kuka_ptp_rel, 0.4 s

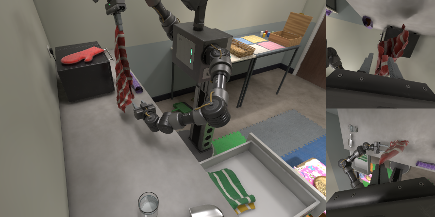R joints 146 -4 -147 55 36 80 -135, 540 45 1456, 0 41 -91, 34 -86 -38, 2. L joints 76 55 -108 100 9 41 68, 518 154 1066, 5 -99 -10, 100 5 0, 42. Torso joints 806. Camera 767 1015 1739, -33 -70 -63, -90 43 0

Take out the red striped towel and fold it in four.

R: PTP_REL {A1 0.03, A2 0.01, A3 -0.01, A4 0.05, A5 0.01, A6 -0.03, A7 0.00}
R: GRIP(0.0)
L: PTP_REL {A1 -0.71, A2 -1.51, A3 0.51, A4 -0.79, A5 0.25, A6 0.06, A7 -0.06}
L: GRIP(41.0)
